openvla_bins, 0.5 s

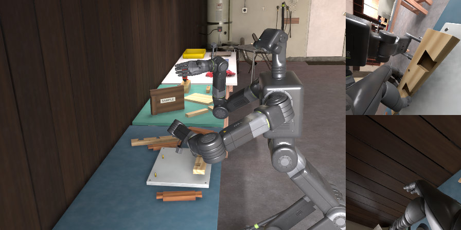R 73 -237 1709, -39 23 -89, -92 0 40, 96, tips 15 -12 123, 21 106 124, 4 106 125, -13 107 122, -28 104 102. L 143 201 1736, 12 63 77, -98 -2 17, 45, tips 15 -18 124, 21 -79 125, 4 -79 125, -12 -72 122, -28 -73 109. Base. Camera 842, -4 -94 -34

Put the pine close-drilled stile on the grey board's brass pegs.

128 128 128 128 128 128 255 128 128 128 128 128 128 128 128 128 128 128 128 128 128 128 125 130 128 137 126 126 81 128 128 128 128 128 128 128 128 128 128 128 128 128 128 128 128 128 128
